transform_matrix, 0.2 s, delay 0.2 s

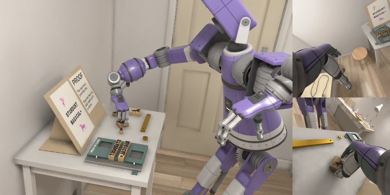R 392 -369 28, 0 0 -100, -15 99 0, 33, tips 15 14 124, 15 80 125, 6 43 74, -10 40 66. L 269 359 363, 0 0 -100, -98 17 0, 96, tips 15 12 123, 21 -106 124, 4 -106 125, -13 -107 122. Base. Camera 746 893 747, -32 -86 -40, -94 32 8
right matrix: -0.989 -0.146 0.001 0.392 -0.146 0.989 0.000 -0.369 -0.001 0.000 -1.000 0.028; gripper: 0.033; thumb: 0.015 0.014 0.124; index: 0.015 0.080 0.125; middle: 0.006 0.043 0.074; ring: -0.010 0.040 0.066
left matrix: -0.174 -0.985 0.002 0.269 -0.985 0.174 0.003 0.359 -0.003 -0.001 -1.000 0.363; gripper: 0.096; thumb: 0.015 0.012 0.123; index: 0.021 -0.106 0.124; middle: 0.004 -0.106 0.125; ring: -0.013 -0.107 0.122
base: 0.000 0.000 0.000

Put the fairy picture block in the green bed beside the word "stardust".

right matrix: -0.989 -0.146 0.003 0.392 -0.146 0.989 -0.002 -0.370 -0.003 -0.002 -1.000 0.024; gripper: 0.027; thumb: 0.015 0.018 0.124; index: 0.015 0.074 0.125; ring: -0.010 0.040 0.067
